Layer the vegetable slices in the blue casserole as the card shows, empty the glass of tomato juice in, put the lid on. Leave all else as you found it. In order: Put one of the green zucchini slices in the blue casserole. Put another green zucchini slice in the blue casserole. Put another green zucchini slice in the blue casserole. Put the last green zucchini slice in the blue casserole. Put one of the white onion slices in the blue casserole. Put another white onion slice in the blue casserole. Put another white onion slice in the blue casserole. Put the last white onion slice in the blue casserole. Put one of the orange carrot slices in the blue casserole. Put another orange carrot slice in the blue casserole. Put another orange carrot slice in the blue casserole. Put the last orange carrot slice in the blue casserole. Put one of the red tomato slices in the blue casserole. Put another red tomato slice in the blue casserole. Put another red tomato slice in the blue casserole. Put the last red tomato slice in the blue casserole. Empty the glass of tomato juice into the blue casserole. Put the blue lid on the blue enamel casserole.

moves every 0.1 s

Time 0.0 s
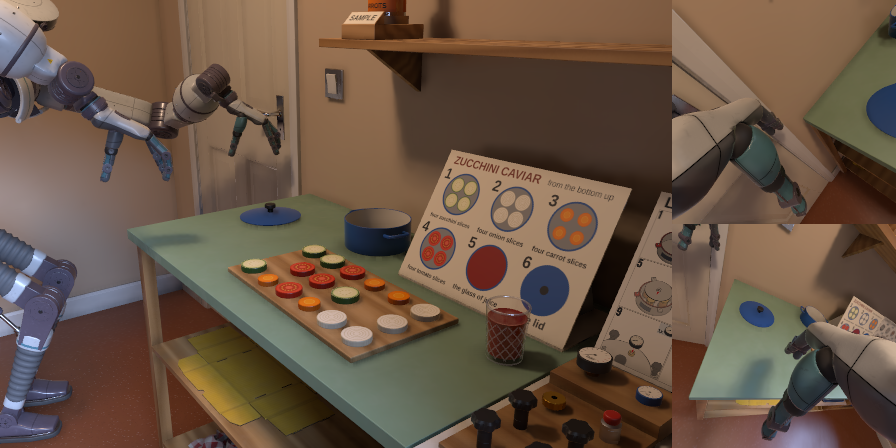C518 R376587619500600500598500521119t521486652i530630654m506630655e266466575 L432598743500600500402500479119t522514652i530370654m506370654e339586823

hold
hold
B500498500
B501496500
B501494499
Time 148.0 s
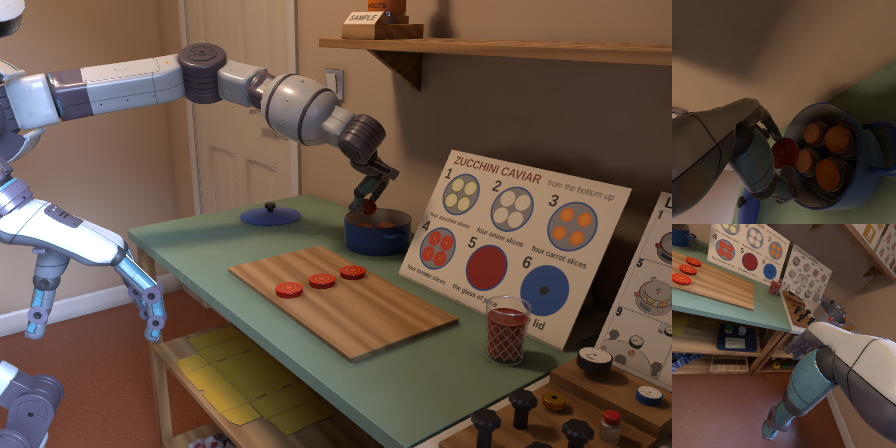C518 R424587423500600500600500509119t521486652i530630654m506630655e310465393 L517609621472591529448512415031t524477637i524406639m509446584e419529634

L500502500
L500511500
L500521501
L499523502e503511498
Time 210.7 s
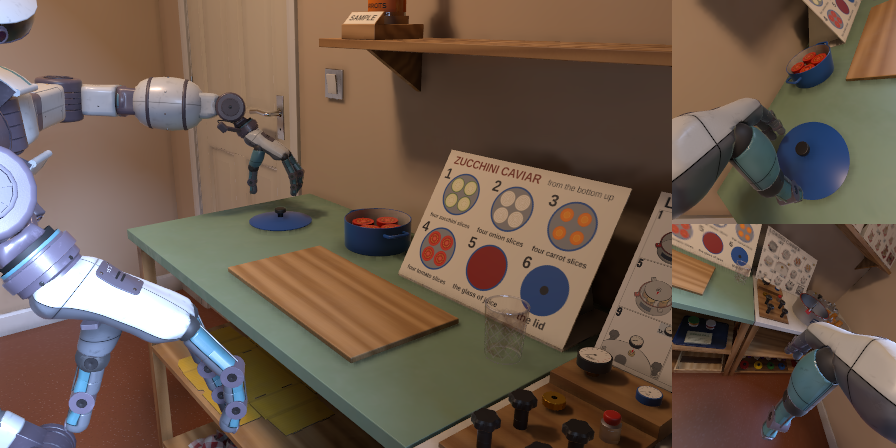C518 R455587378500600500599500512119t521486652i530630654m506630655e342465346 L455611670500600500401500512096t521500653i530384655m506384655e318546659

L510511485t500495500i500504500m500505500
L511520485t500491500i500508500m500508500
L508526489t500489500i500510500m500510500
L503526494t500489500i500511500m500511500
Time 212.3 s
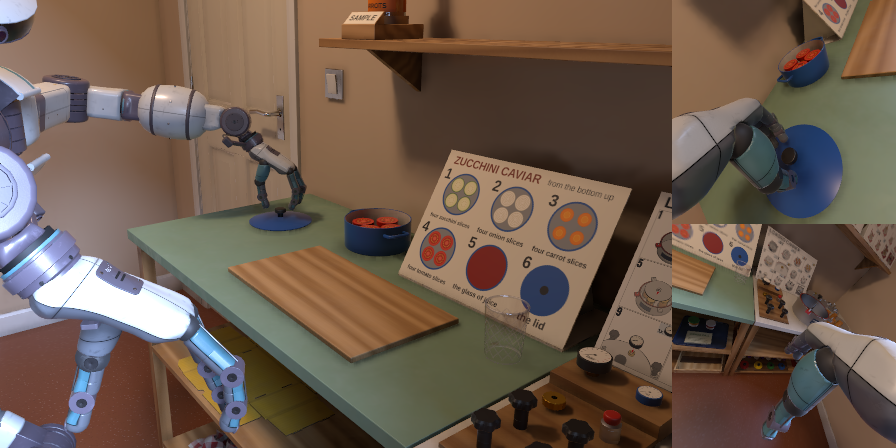C518 R455587378500600500599500512119t521486652i530630654m506630655e342465346 L459618664500600500401500511055t521480653i530404655m506405655e322546659

L503477496
L502485496
L502493498
L501499499
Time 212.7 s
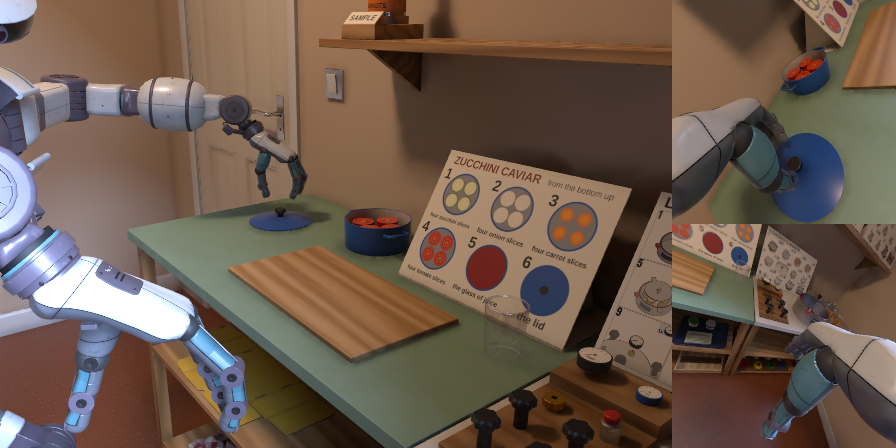C518 R455587378500600500599500512119t521486652i530630654m506630655e342465346 L460611662500600500401500511055t521480653i530404655m506404655e322546659

hold
L500501500
hold
hold
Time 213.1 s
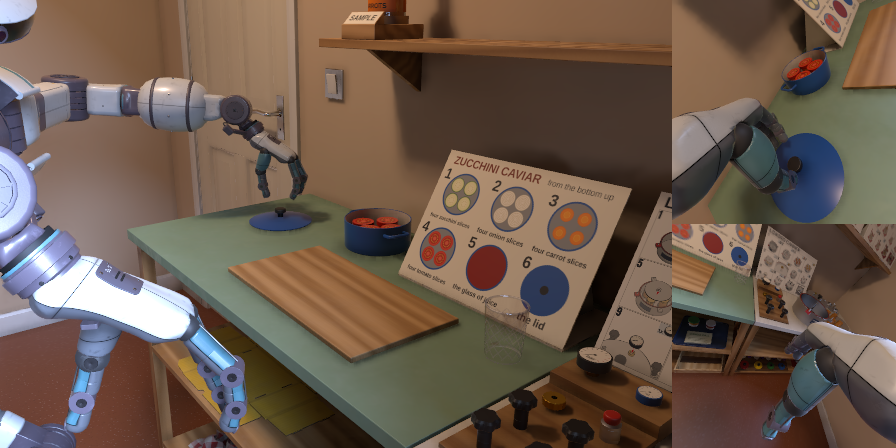C518 R455587378500600500599500512119t521486652i530630654m506630655e342465346 L460611662500600500401500511055t521480653i530404655m506404655e322546659

L500508500t500498500i500502500m500502500
L500516500t500499500i500501500m500501500
L500523500t500494499i500504499m500502499
L500525500t500499500i500501500m500502500
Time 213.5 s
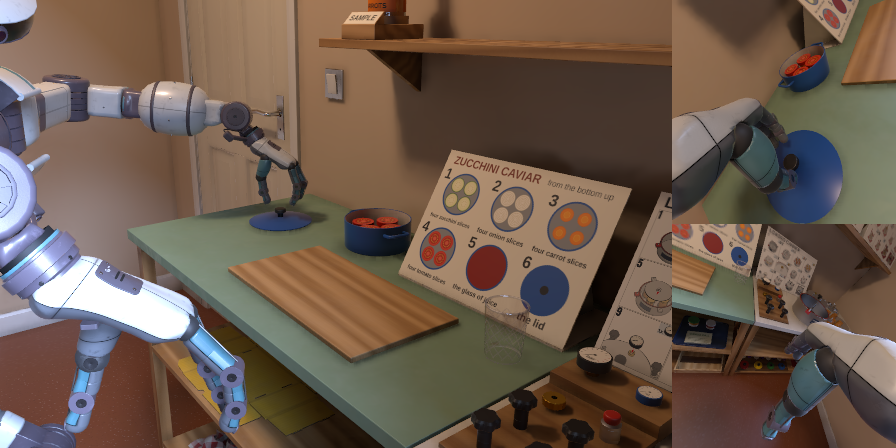C518 R455587378500600500599500512119t521486652i530630654m506630655e342465346 L460617662500600500401500512052t521478653i530406654m506406654e323546660

L499521500t500499500m500501500
L499515500t501492499i500505499m500503499
L500508500t500500501i500501500m500501500
Lt500498500i500502500m500501500
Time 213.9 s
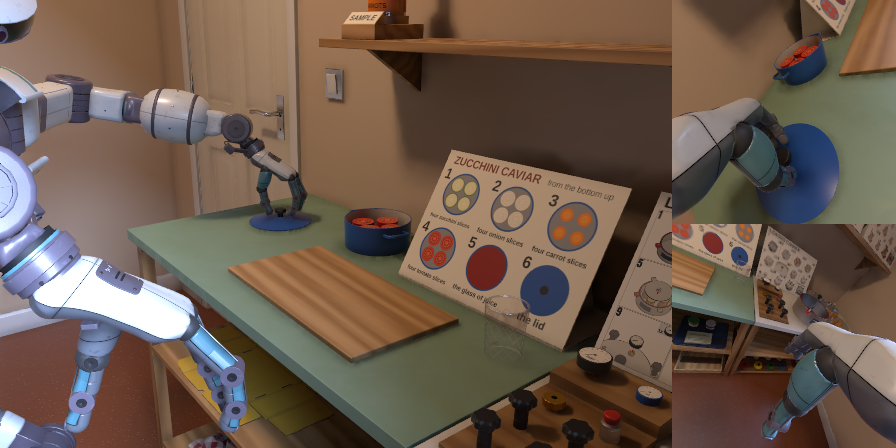C518 R455587378500600500599500512119t521486652i530630654m506630655e342465346 L460624662500600500401500511043t522473653i530410654m506408654e324546660

Lt500491499i500506500m500504500
Lt500501500i500500501m500501500
Lt500501500i500499500
Lt500501501i500501501m500502501
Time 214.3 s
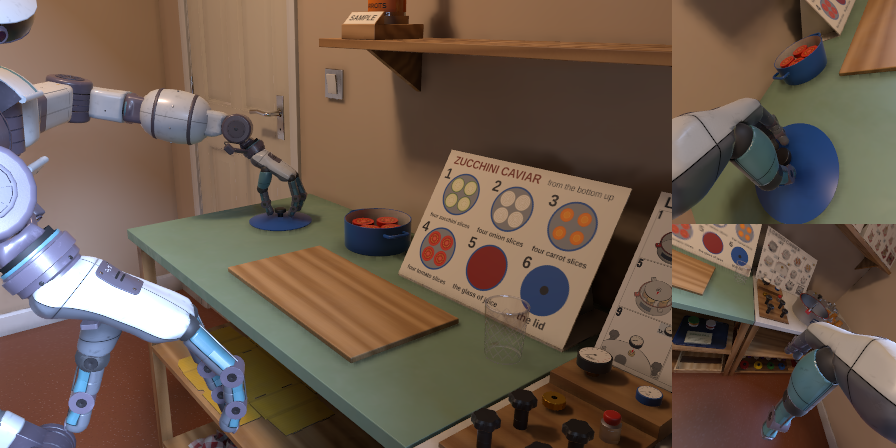C518 R455587378500600500599500512119t521486652i530630654m506630655e342465346 L460624662500600500401500511042t522472653i530410655m506410654e324546660

Lt500494501i500507500m500507501
Lt500490500i500510500m500510500
Lt500489500i500511500m500511500
Lt500501500m500511500
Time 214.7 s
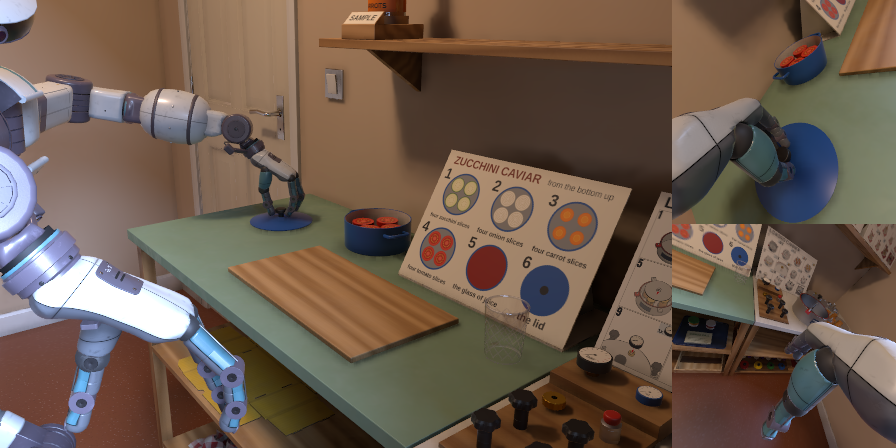C518 R455587378500600500599500512119t521486652i530630654m506630655e342465346 L460624662500600500401500511026t522465654i530419655m506419655e324546660

Lt500499499i500502499m500501499
Lt501489497i500506497m500501498
Lt502478494i500509496m500501497
Lt502477494i499512496m500505498
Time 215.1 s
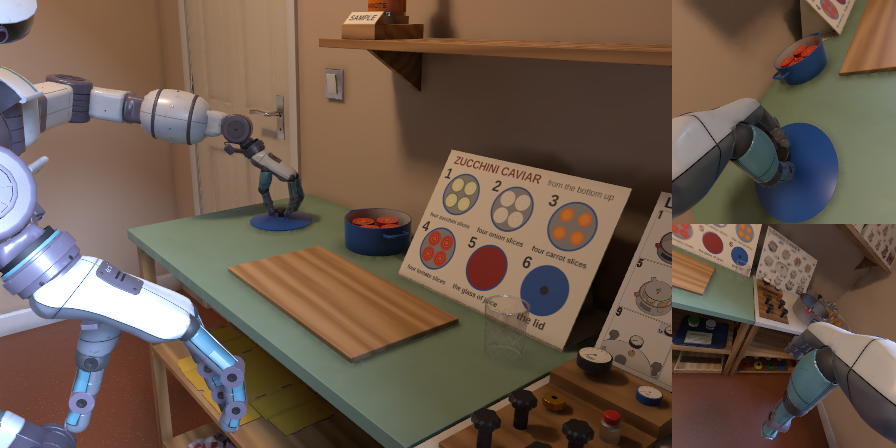C518 R455587378500600500599500512119t521486652i530630654m506630655e342465346 L460624662500600500401500511024t522465653i530421654m506420654e324546660

Lt501480494i499513496
L500497500t501485496i499511497
L500494500
L500487500m501505498
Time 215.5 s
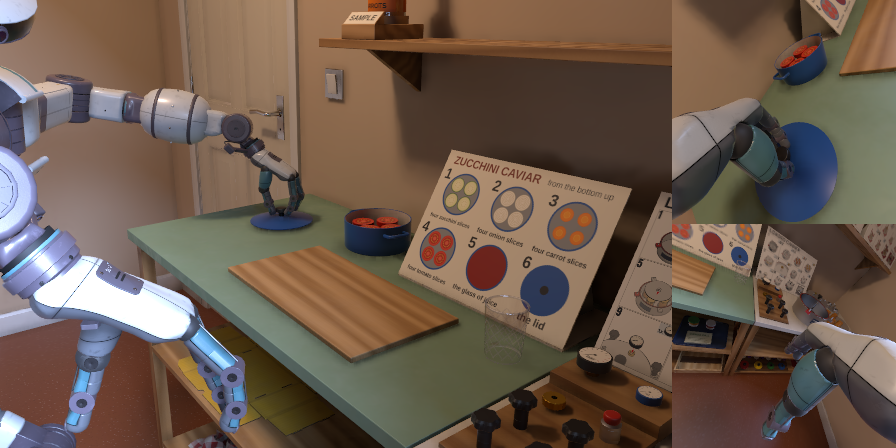C518 R455587378500600500599500512119t521486652i530630654m506630655e342465346 L460623662500600500401500511023t521464653i530421654m505420654e323546660

L502480498
L511469492t502483495i500512497
L520462485t502481495i500513496m500506498
L529461479t502479493i499515495m500507497
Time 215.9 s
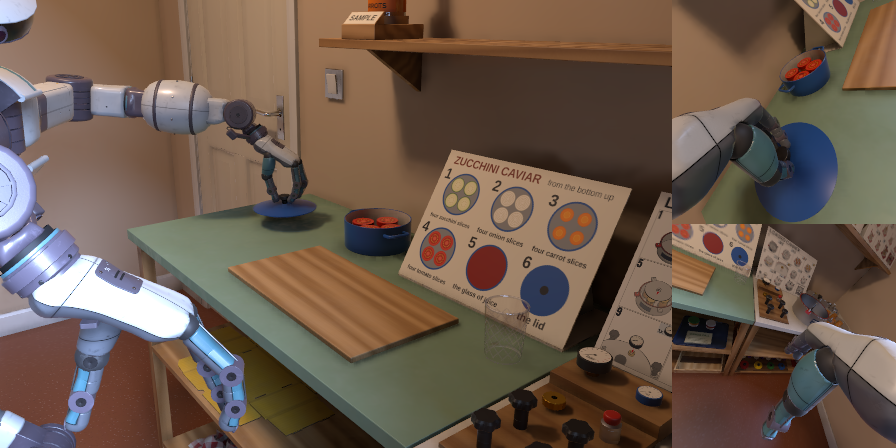C518 R455586378500600500599500512119t521486652i530630654m506630655e342465346 L464611659500600500401500511023t521464653i530421655m506420654e326546660

L534466476t502478493
L539476472
L543486470
L545494468
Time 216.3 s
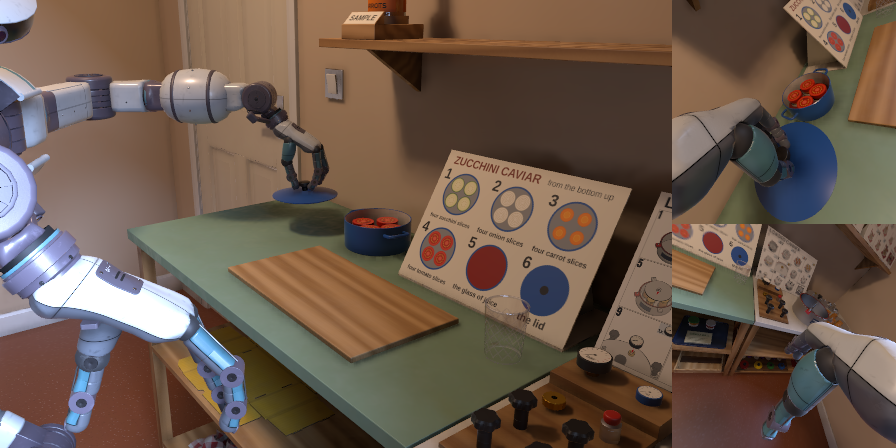C518 R455587378500600500599500512119t521486652i530630654m506630655e342465346 L480601648500600500401500511022t521463653i530421654m505421654e341545660

L545497468e546498496
L542499470e541495495
L537498473
L527499480
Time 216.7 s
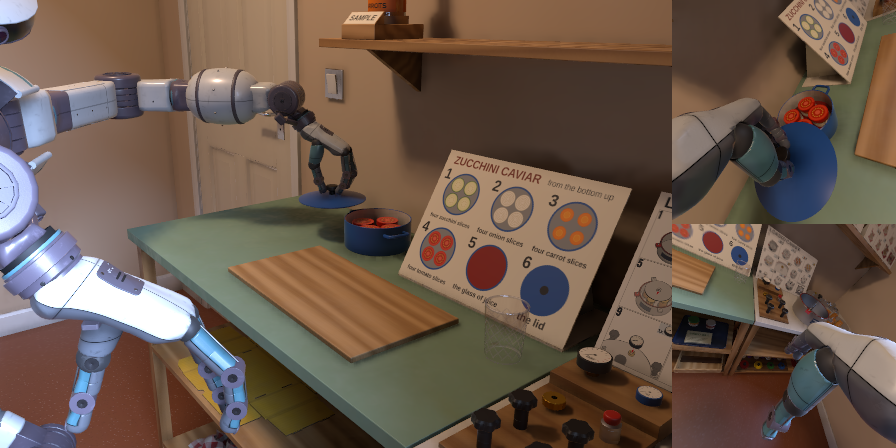C518 R455587378500600500599500512119t521486652i530630654m506630655e342465346 L498601635499600500401499511022t521463653i530421654m505421654e360544658

L519498486
L509500493
L503501498
hold
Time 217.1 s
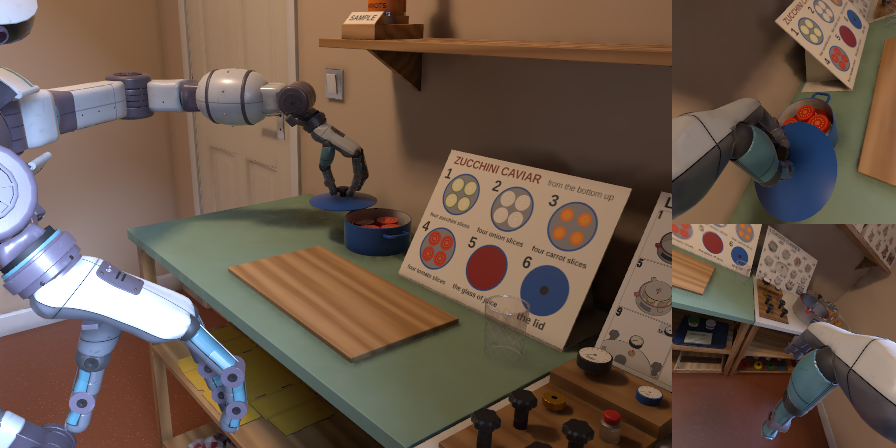C518 R455587378500600500599500512119t521486652i530630654m506630655e342465346 L503601631500600500401500511022t521463653i530421654m505421654e365544656

hold
hold
L509500493500500501500
L519500485500500502500
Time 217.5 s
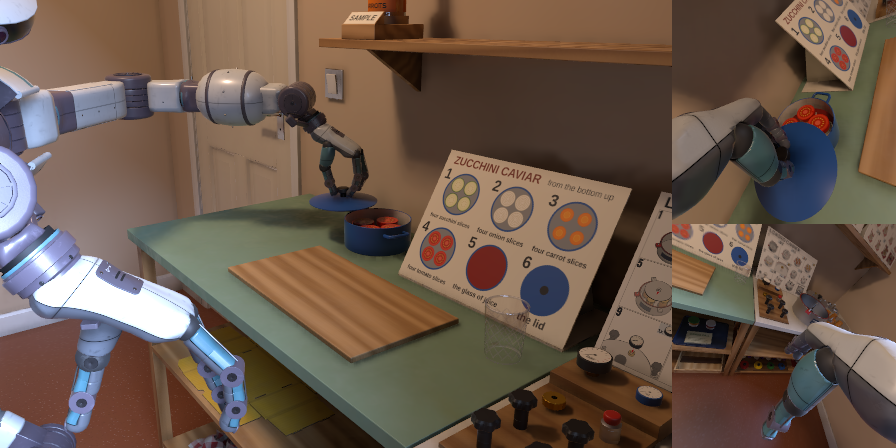C518 R455587378500600500599500512119t521486652i530630654m506630655e342465346 L504601631499600500401499511022t521463653i530421654m505421654e366544656

L530500477500500503500
L535501474501500504500
L537501472501500505500e548495481
L534501474501500504500e543494481
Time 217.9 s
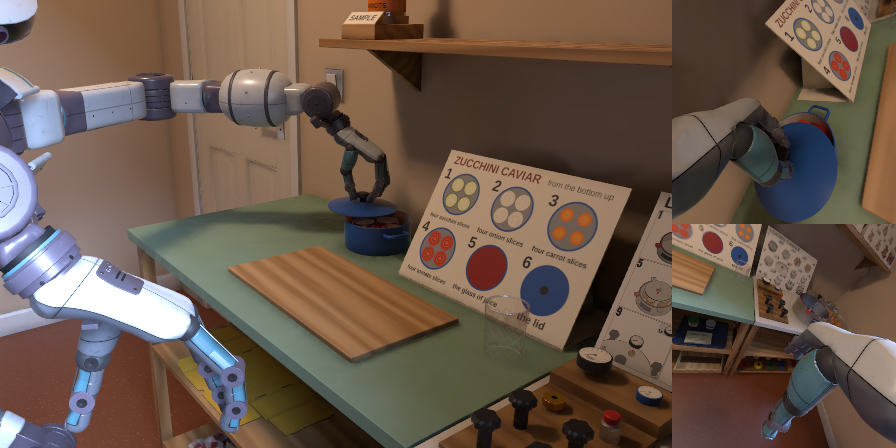C518 R455587378500600500599500512119t521486652i530630654m506630655e342465346 L518602620493600500401493511022t521463653i530421654m505421654e384544650

L525505481500500502500
L514510490500500501500
L507507497
L504502499
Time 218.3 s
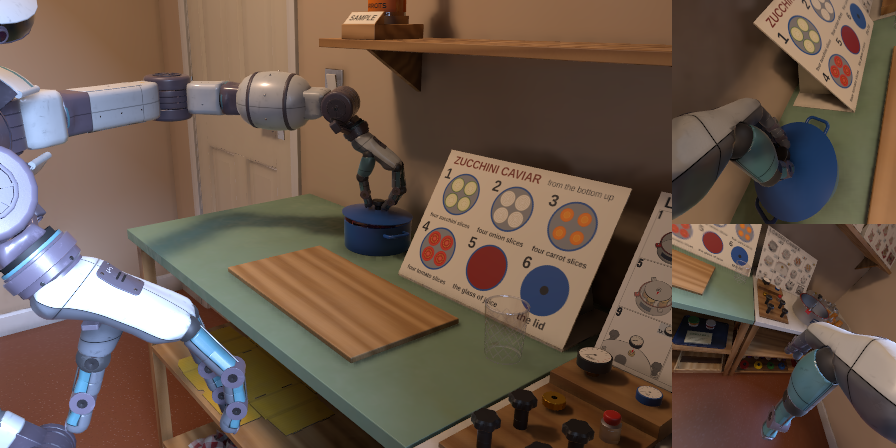C518 R455587378500600500599500512119t521486652i530630654m506630655e342465346 L525605615490600500401490511022t521463653i530421654m505421654e393544645

L503499500
L503499500
hold
L501501500501500499500
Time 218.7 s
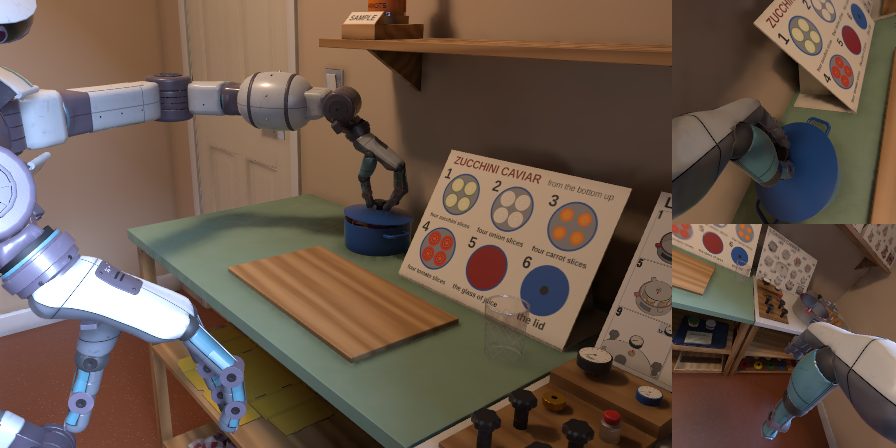C518 R455587378500600500599500512119t521486652i530630654m506630655e342465346 L526605615491600500401491511022t522464653i530421654m505421654e394544645

L499502501501500497500
L497504501500500495500
L497504500500500495500
L498503500500500496500
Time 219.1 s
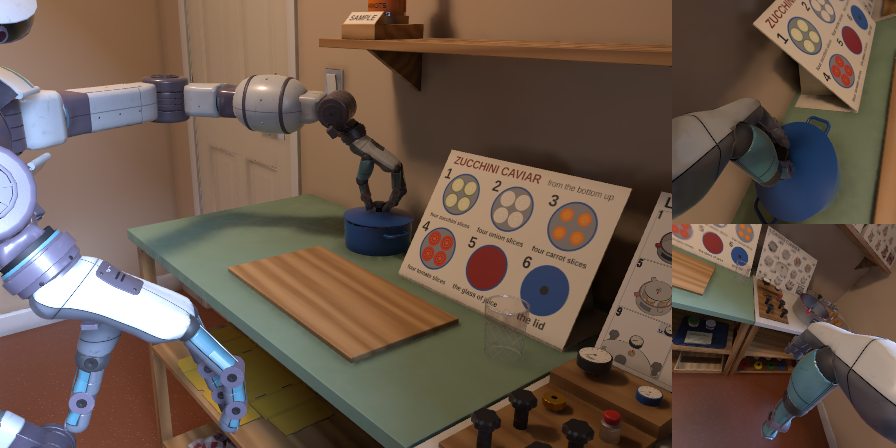C518 R455587378500600500599500512119t521486652i530630654m506630655e342465346 L525606615496600501401496511022t521464653i530421654m505421654e391545647

L499502499
L499502500500500498500
hold
hold
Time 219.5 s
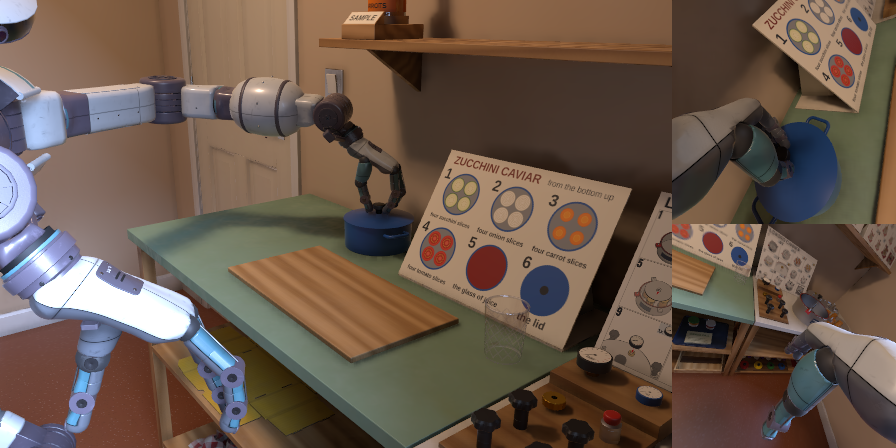C518 R455587378500600500599500512119t521486652i530630654m506630655e342465346 L525607615499600501401499511022t521464653i530421654m505421654e389546647

hold
hold
hold
hold
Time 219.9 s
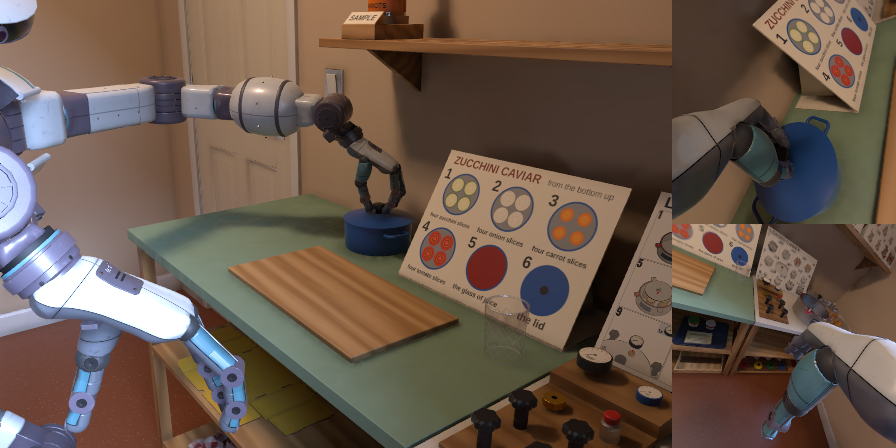C518 R455587378500600500599500512119t521486652i530630654m506630655e342465346 L525607615499600501401499511022t521464653i530421654m505421654e389546647

hold
hold
hold
hold
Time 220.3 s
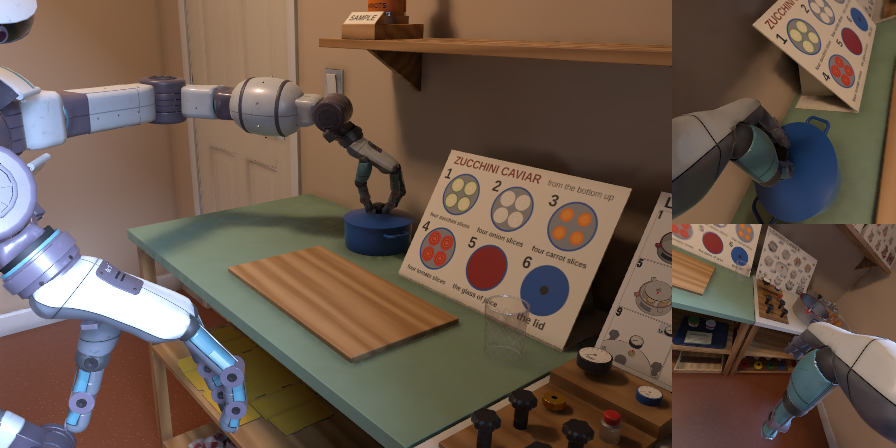C518 R455587378500600500599500512119t521486652i530630654m506630655e342465346 L525607615499600501401499511022t521464653i530421654m505421654e389546647

hold
hold
hold
hold
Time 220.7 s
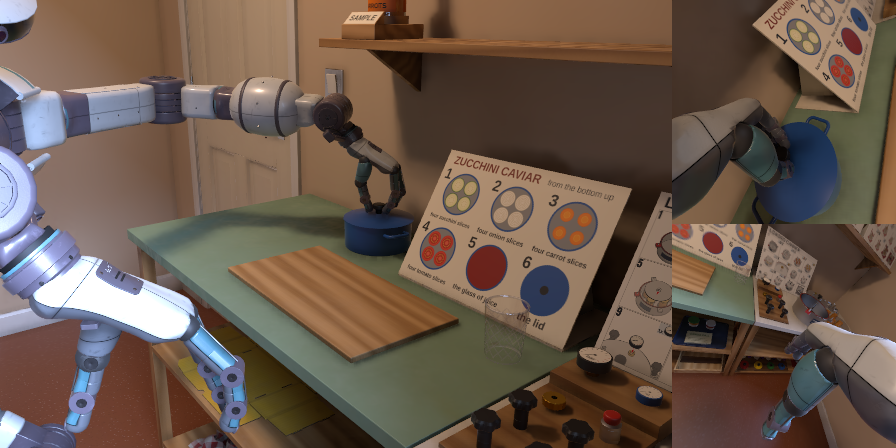C518 R455587378500600500599500512119t521486652i530630654m506630655e342465346 L525607615499600501401499511022t521464653i530421654m505421654e389546647

hold
Lt501479494m501506498
L500501500t500490497i500507498m500503499
L500500500t501500500i500500501m499500500
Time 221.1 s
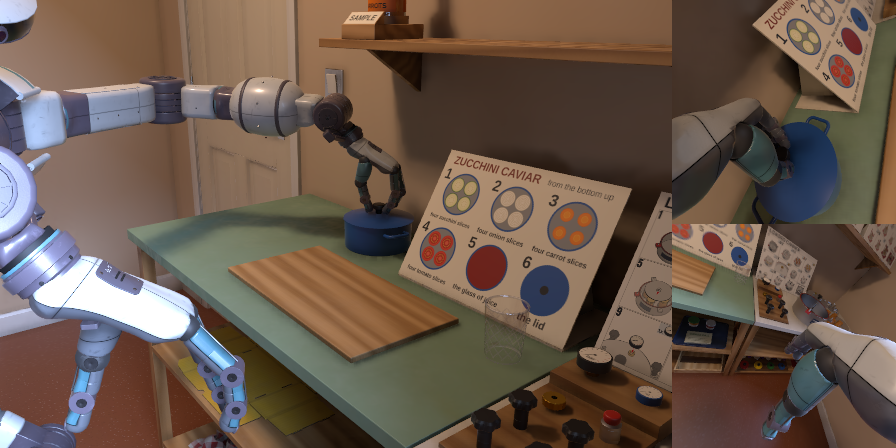C518 R455587378500600500599500512119t521486652i530630654m506630655e342465346 L525607615499600501401499511023t521464653i530421654m505421654e389546647

Lt500501500i500499500m500499500
hold
Lt500501500i500499499m501499500
Li500499500m500498500
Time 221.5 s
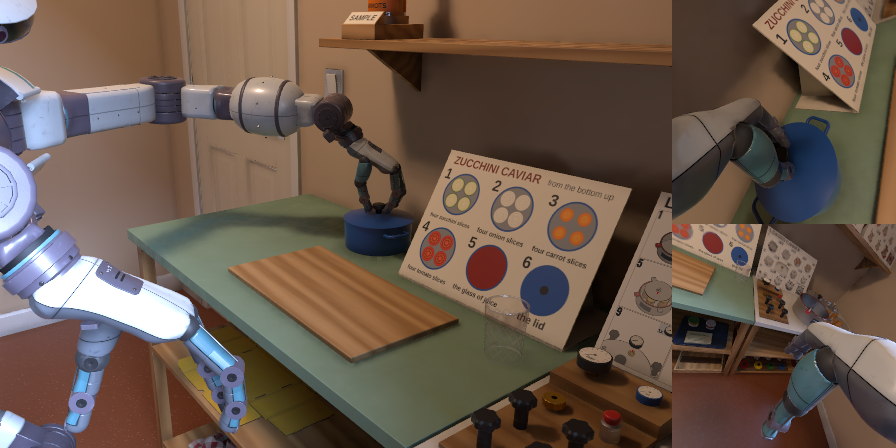C518 R455587378500600500599500512119t521486652i530630654m506630655e342465346 L525607615499600501401499511026t521466653i530419655m505419654e389546647

Lt500505500i500494500m500494500
Lt500510500i500490500m500490500
Lt500510500i500489500m500490500
Li500493500
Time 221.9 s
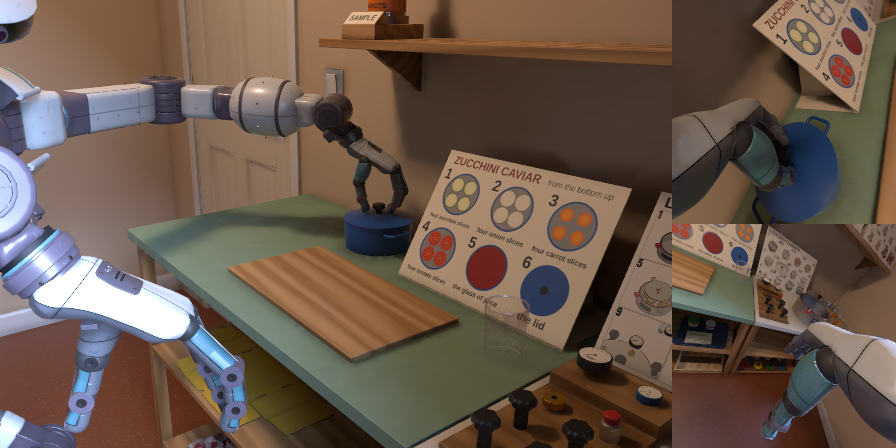C518 R455587378500600500599500512119t521486652i530630654m506630655e342465346 L525607615499600501401499511045t521475653i530410654m505409654e389546647

hold
hold
L500495500
L500486500
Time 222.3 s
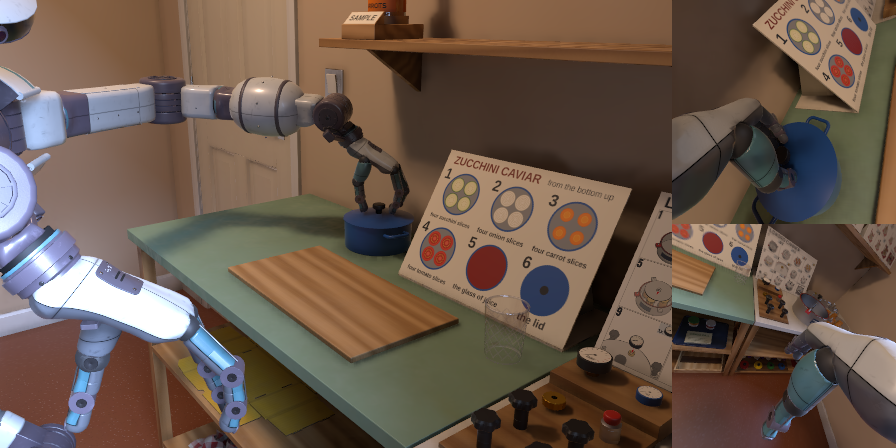C518 R455587378500600500599500512119t521486652i530630654m506630655e342465346 L525606615499600501401499511050t521477653i530407654m505407654e389546647

L497475500
L493467500e494487503
L488462501e492486504
L485460501e488486505
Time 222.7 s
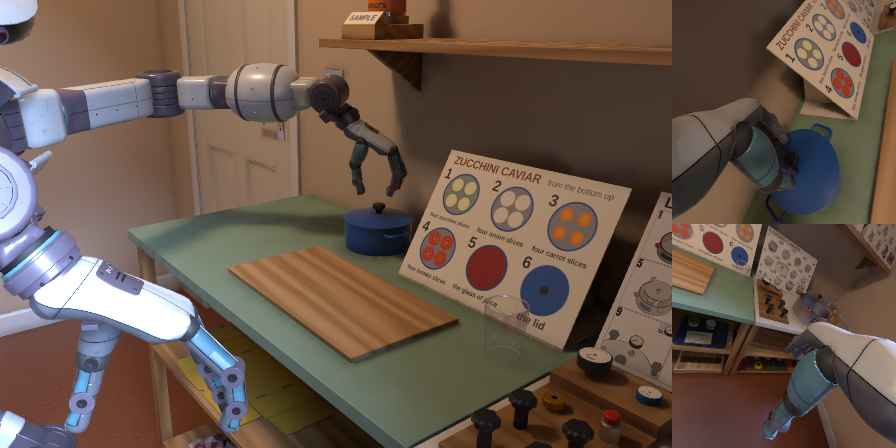C518 R455587378500600500599500512119t521486652i530630654m506630655e342465346 L522594615499600501401499511050t521477653i530407654m505407654e387541649

L486465502
L489475501
L494486501
hold
